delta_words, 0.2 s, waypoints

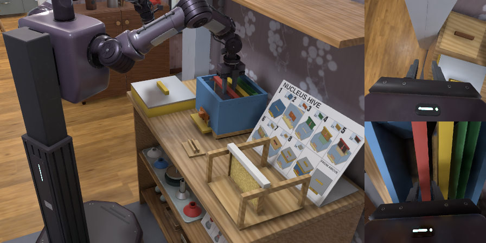R 207 720 1408, -1 100 0, 94 1 34, 31. L -119 664 1864, 33 92 23, 57 0 -82, 34. Base. Camera 900, 1 53 85, 100 -1 0

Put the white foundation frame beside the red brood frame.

R up 22 near 2 tipnear 1 open 9 L right 0 tipaway 0 B500500500
